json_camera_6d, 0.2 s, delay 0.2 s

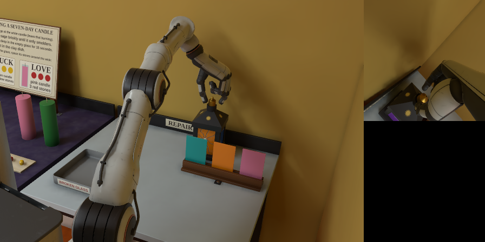R 121 -84 1437, -4 88 46, 99 8 -6, 22, tips 21 36 176, 22 97 178, 9 62 105, -14 57 94, -30 56 84. Base. Camera 1667, 4 -89 -45
{"arm": {"position": [0.121, -0.084, 1.437], "rotation": [0.096, -0.458, 0.884, 0.994, 0.082, -0.065], "gripper": 0.022, "thumb": [0.021, 0.036, 0.176], "index": [0.022, 0.097, 0.178], "middle": [0.009, 0.062, 0.105], "ring": [-0.014, 0.057, 0.094], "little": [-0.030, 0.056, 0.084]}, "base": [0.000, 0.000, 0.000]}

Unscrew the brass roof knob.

{"arm": {"position": [0.120, -0.080, 1.438], "rotation": [0.163, -0.437, 0.884, 0.986, 0.115, -0.125], "gripper": 0.022, "thumb": [0.022, 0.036, 0.176], "index": [0.021, 0.098, 0.178], "middle": [0.009, 0.062, 0.106], "ring": [-0.014, 0.057, 0.094], "little": [-0.030, 0.056, 0.085]}, "base": [0.000, 0.000, 0.000]}
